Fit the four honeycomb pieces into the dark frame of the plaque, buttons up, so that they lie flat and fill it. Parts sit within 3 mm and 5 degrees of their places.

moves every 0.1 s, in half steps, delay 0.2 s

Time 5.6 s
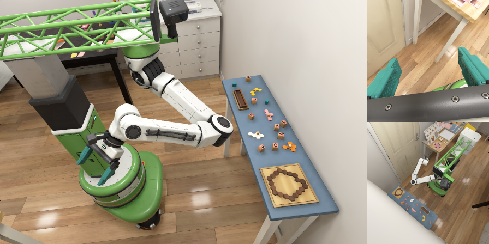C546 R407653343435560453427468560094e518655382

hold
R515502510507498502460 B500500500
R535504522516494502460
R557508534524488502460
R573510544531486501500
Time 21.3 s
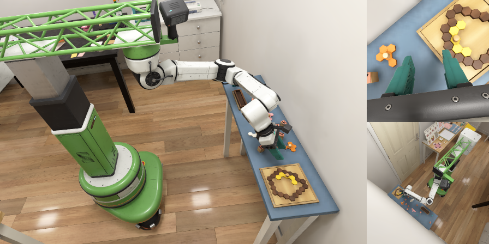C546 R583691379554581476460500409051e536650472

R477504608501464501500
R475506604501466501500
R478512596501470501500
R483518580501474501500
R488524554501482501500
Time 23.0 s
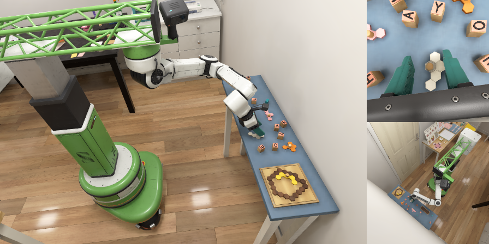C546 R574701416557582501501500400044e519657496

R500510500500500500470
hold
R500502500
hold
hold
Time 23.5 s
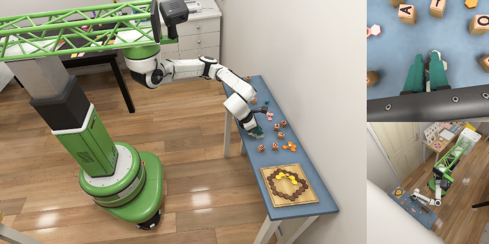C546 R574704417557582501501500400012e518659496

hold
R500484500
R500464497500502500500
R502448482500506500500
R502444462500512500500
R504458432500522500500
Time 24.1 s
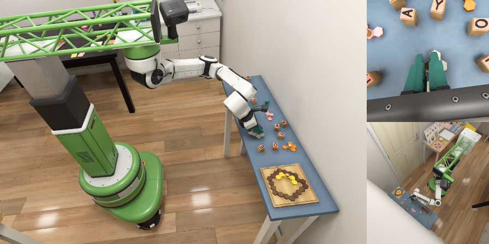C546 R574701416557582500500500400011e518657496

R507474407500532500500
R508488393500538500500
R508494390500538500500
R508500390499538501500
R508500390499538501500
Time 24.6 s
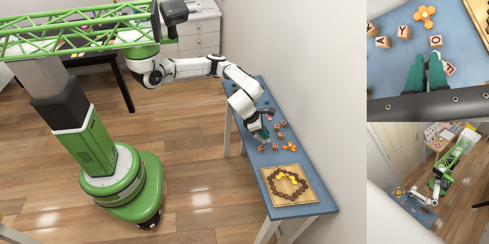C546 R576691398556582488479501402011e529651486

R508500393499538499500
R508500393499538499500
R508502393499538499500
R506504394499536501500
R505508404500532500500
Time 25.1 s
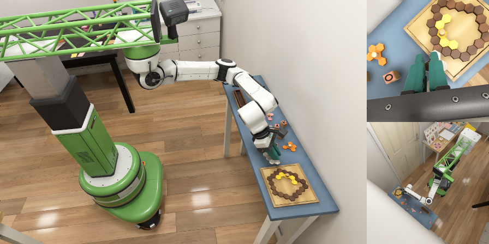C546 R578692370549582471448501415011e538649469

R506514419499528499500
R504520446499520499500
R502522470497512500500
R500514486
R500506497500502500500
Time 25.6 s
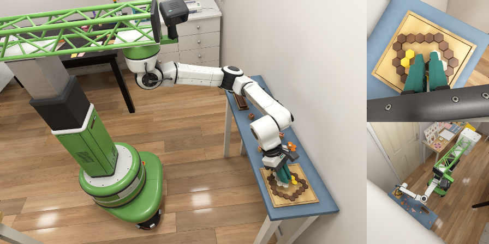C546 R580695347539582459427500432011e541649453

hold
hold
hold
R500506500
R499512501
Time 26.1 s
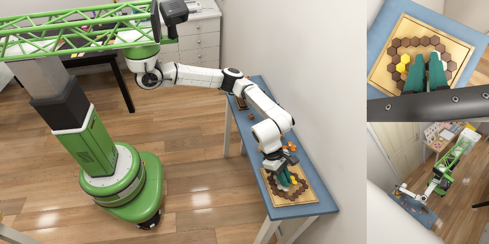C546 R580697345538582457425500434011e541650452

R499516501
R499516501
R500514500
R500512500
R500510500
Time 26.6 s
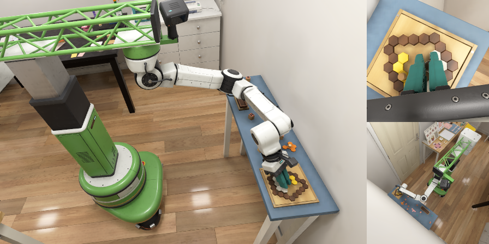C546 R580700345538582457425500434011e540652452

R500508500
hold
R500502500
hold
hold
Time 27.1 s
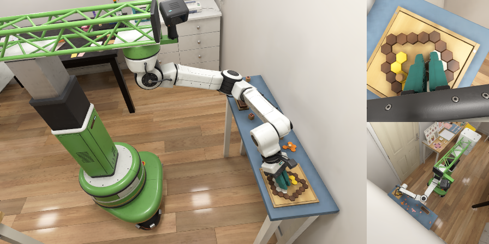C546 R580702345538582457425500434011e540653452

R500502500500500500510
R500502500500500500508
hold
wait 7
R500480500
R501462504500498500531
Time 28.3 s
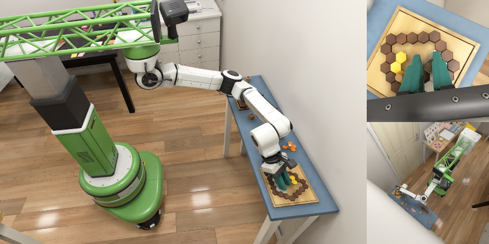C546 R580702345538582457425500434019e540653452

R512452524500496500500
R524456551500494500500
R538466577499492499500
R546480591499490499500
R550492599499490499500
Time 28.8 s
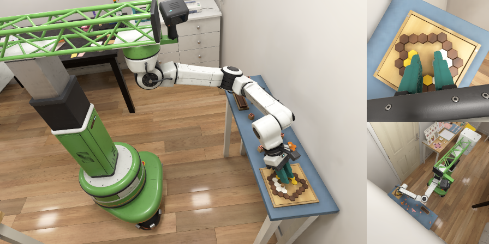C546 R582694351539582458427500432027e541649456

R550498601499490499500
R550502601499488499500
R550504599499488499500
R545512590499490499500
R538518577499492499500
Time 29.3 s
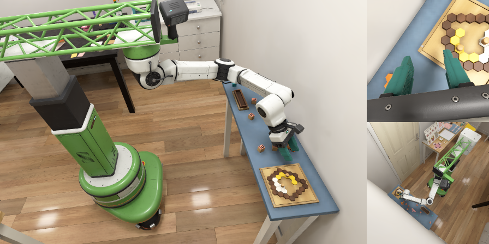C546 R595691376544581461434500425050e535650474

R526522553500494500500
R516522531
R505516511
hold
hold
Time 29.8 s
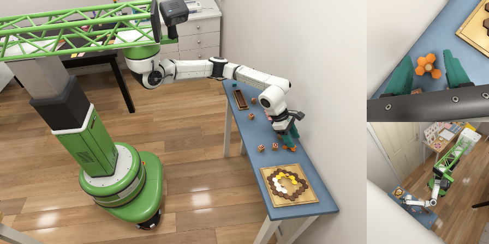C546 R603696393547580463438500421050e529653483

R500498500
hold
R500504500500500500478
R500516500
R500526500500500497500
R500526500e496508499
R500522500
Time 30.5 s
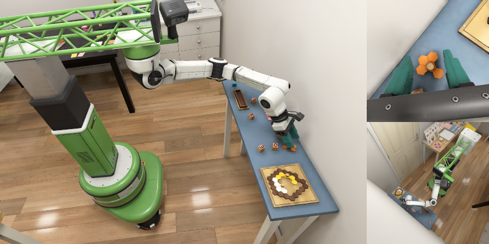C546 R603698394547580463439500421050e529654483

R500516500
R499510499500500500472
R499504499
hold
hold
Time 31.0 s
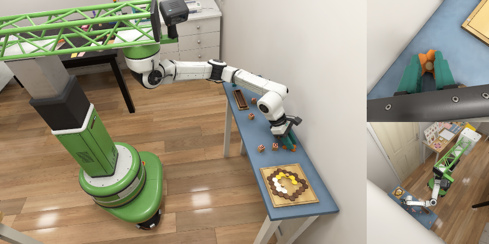C546 R603703394548580463439501421020e528656483

hold
hold
R500484500
R499464499500498500500
R496446490500490500500
R492442480500478500500
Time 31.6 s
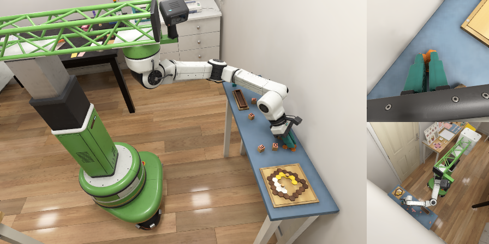C546 R603702394548580463439501421012e528656483

R486454469501464501500
R482474459500454500500
R480488453500448500500
R480494453500446500500
R478496454500446500500
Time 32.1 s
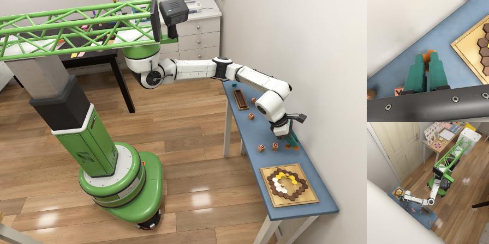C546 R600691386556580478463500407012e534650477

R477498453501448499500
R477500453501448499500
R477500453500446500500
R477500453500446500500
R477500453500448500500
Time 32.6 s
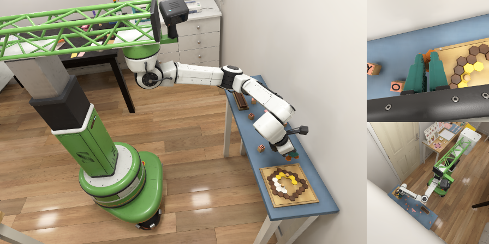C546 R595691374560580506510500400012e541649454

R477500453500448500500
R475500454500448500500
R474502453500448500500e487482394
R475504454501450499500e484470396
R477508459501454499500e482460406
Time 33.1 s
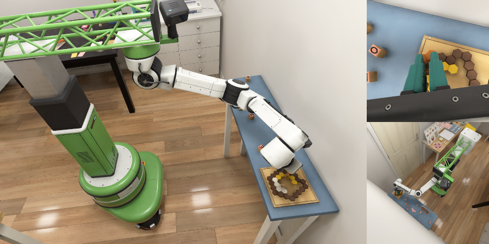C546 R589691362550580532554500416012e542648427

R478514463500460500500e478470416
R485516473497470500500
R492520483499482499500
R497514494499492499500
R499506496500498500500
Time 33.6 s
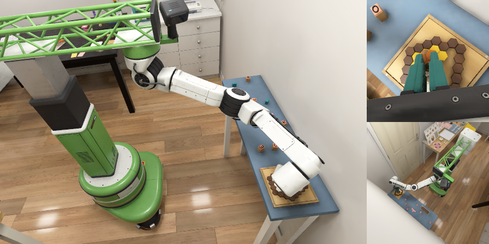C546 R584694353536580548580500440012e537641404

hold
hold
hold
R499506501
R499512501
R499518501
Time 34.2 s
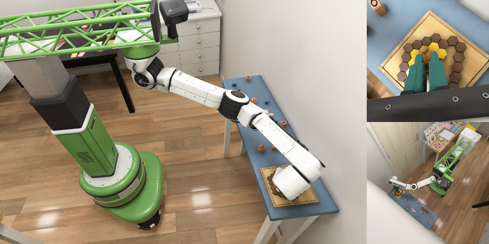C546 R584696352535580549581500442012e535642401

R499518501
R497516500
R500512500
R500510500
R500510500
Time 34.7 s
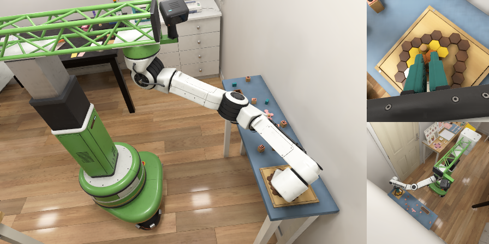C546 R583700352535580549581500442012e535644401

hold
hold
R500500500500502500510
R500500500500502500508
R500500500500500500500
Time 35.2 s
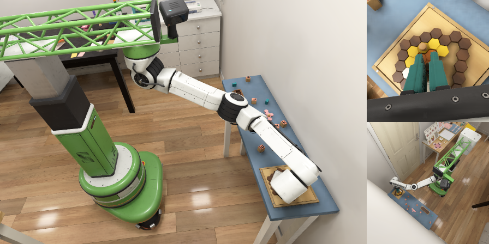C546 R583702352535580549581500442012e535644401

hold
hold
hold
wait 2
R500484500
R500468503499500499531
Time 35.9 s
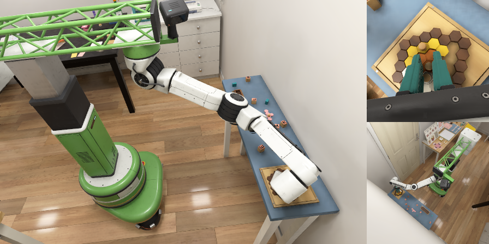C546 R583702352535580549581500441020e535645401

R501454518493500493500
R501454538485498484500e538476577
R503468561475496477500e546470617
R503488578468496473500e541474641
R503502589462496475500e527498658
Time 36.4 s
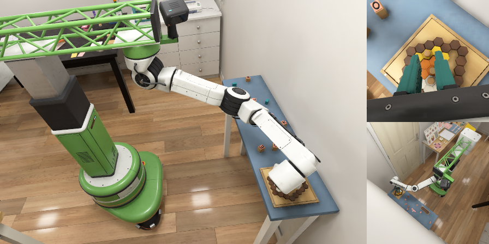C546 R584694356540580545581492442029e539642410

R502506592458496477500e510518663
R504508591455496482500e491534664
R504506588452496488500e474538661
R507504585452496493500
R507504585451496498500e435564649
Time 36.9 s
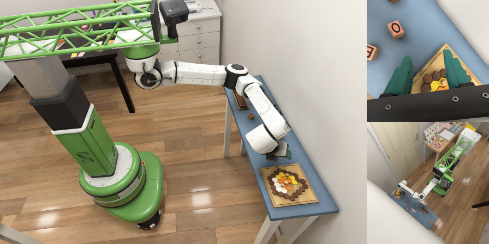C546 R584693377557580519577456454051e543642449

R507502585450496503500e418572640
R508500586450496509500
R510498588453496515500
R511498586454496519500
R511498586457496525500
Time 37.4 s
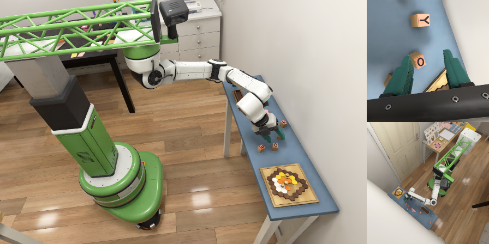C546 R586694400558580485578440481051e526657486

R511496586460496530500
R511494586464496535500
R511494586467496538500
R514496587472496540500
R514498587478496543500
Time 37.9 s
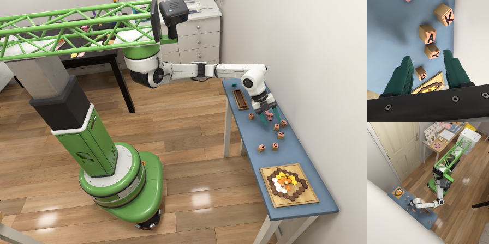C546 R588693422540581457590457504051e506667502

R514504578482496542500e517476500
R513512565488496537500
R508520543494498525500
R504524524500500514500
R501516510500500506500
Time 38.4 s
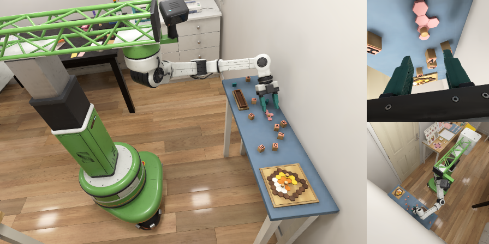C546 R591693443513580442599494513051e507663503

hold
hold
hold
hold
hold
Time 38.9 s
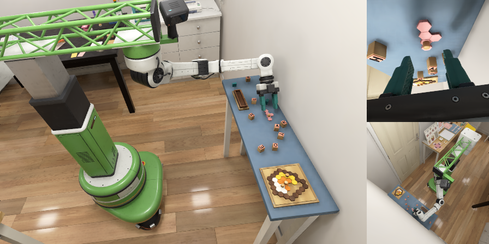C546 R592697446508580441599500514051e508663502

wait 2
R502510487501500499478
R502522479
R500528477
R502526484
R502520490
R500512497500500500471
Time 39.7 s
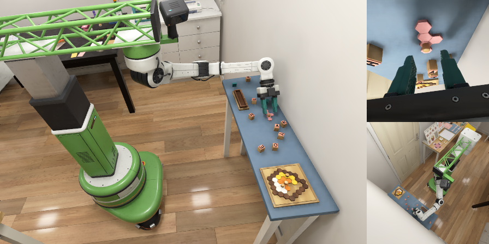C546 R592701443508580441599500513038e509665500

R500506500
R500504500
hold
hold
hold
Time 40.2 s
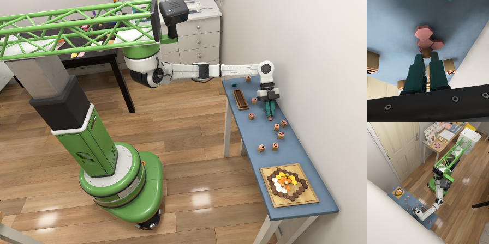C546 R593704442508580441599500514011e509667499

R499486499
R500468497500498500500
R500446486500492500500e504476513
R499440470500482500500
R500452445500466500500
R503472422500452500500
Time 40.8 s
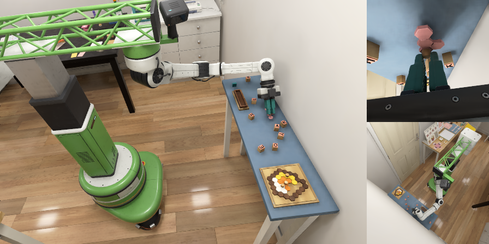C546 R593698441510580441599500516011e509665500

R503488411500444500500
R502494410500442500500e513504485
R502498410499442499500e525500476
R502498410499442499500e536496465
R500500411499442501500
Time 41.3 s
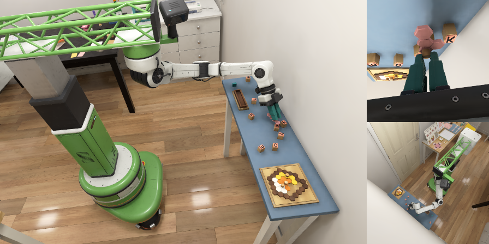C546 R593691422532581451584499554011e511665499

R499498412500442500500
R499498412500442500500
R499498412499442499500
R499500412500442500500
R499500412500442500500
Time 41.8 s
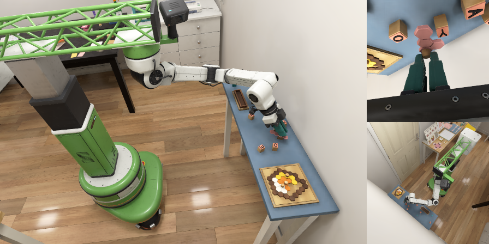C546 R594691399553581473546499589011e523664485

R499500412500442500500e549480369
R497500414500442500500e541476364
R497498414501442499500e530474358
R496500412501442499500e516476352
R496500412499442499500e504470349
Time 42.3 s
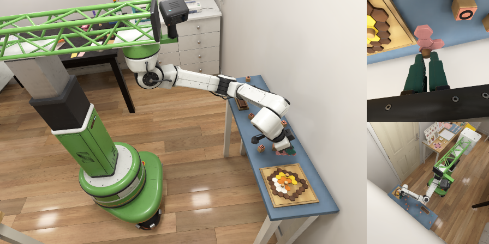C546 R594691376559581502496500600011e537661453

R495504414499444499500
R496508421500450500500
R496514432500458500500
R497520453499470499500
R498522474499484499500
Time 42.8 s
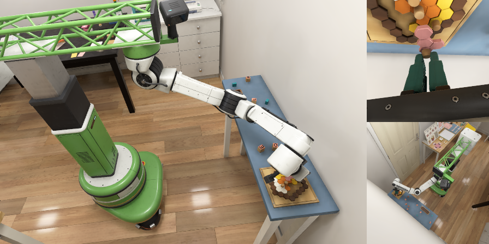C546 R594692354551580531448499585011e537653415

R500516492500494500500
R500506497
hold
hold
hold
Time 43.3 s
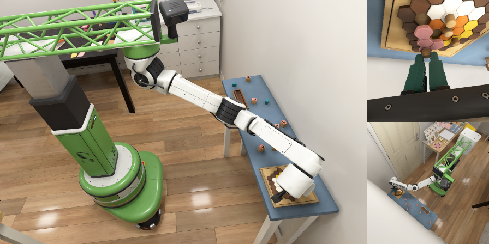C546 R593696347546580539436499577011e533650401

hold
R501498501
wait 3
R499506501
R499512501
R499516501
R500516500
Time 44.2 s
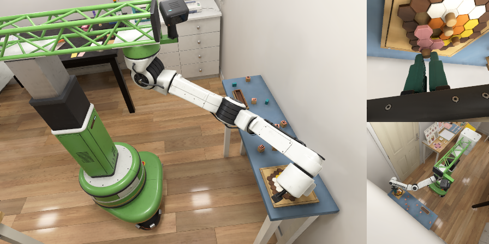C546 R593696347546580539436500577011e533650402

R500516500
R499514499
R499510499
R500508500
hold
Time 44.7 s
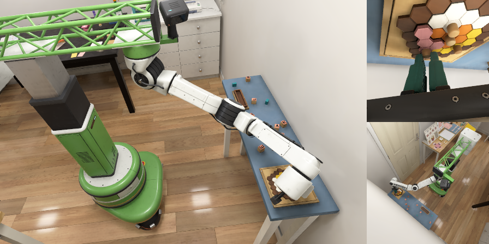C546 R593701347546580539436500577011e532652401

hold
R500500500500498500510
R500500500500498500508
hold
hold
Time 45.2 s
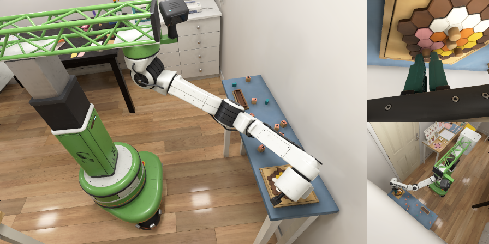C546 R593702347545580539435499576011e532652401

R499500501
hold
R500498500
R500486500
R500470500500500500540
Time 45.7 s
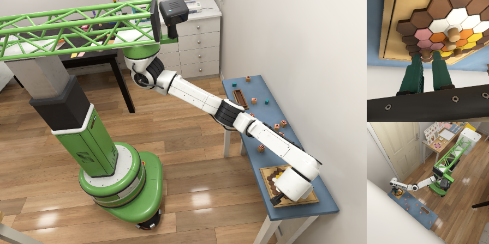C546 R593702347545580539435500576019e532652401

R499452499500500500540
R496438499500500500540
R489428491500500500540e510466499
R479426484500500500540e507462490
R464434471500500500540e500466480
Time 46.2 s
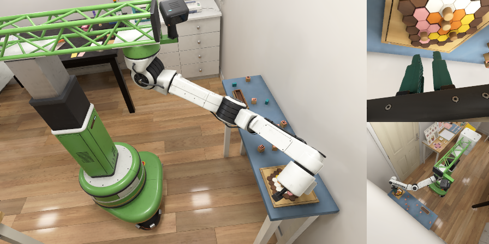C546 R593691347546580539435500576024e533649402

R453448462500500500533e496462473
R448466458e494460470
R453478462e492460472
R462490470e492472477
R475496480e493484484
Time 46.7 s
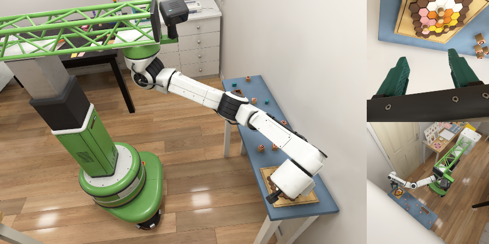C546 R582678338546580539436500577069e534639397

R487500490
hold
hold
hold
hold
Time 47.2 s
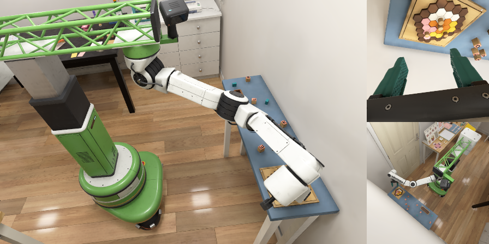C546 R578677335546580539436500576071e532635393

hold
hold
hold
hold
hold
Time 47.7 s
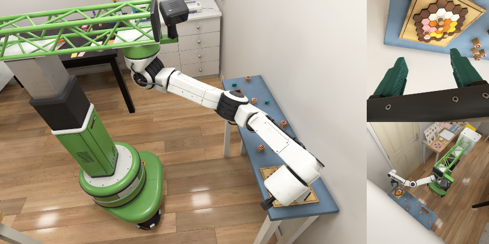C546 R578677335546580539436500576071e532635393

hold
hold
hold
hold
hold
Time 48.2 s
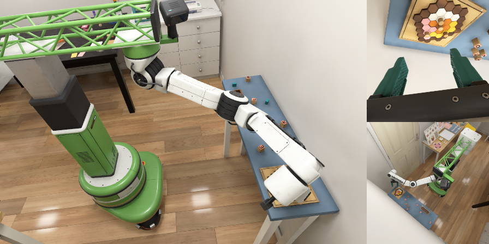C546 R578677335546580539436500576071e532635393

done
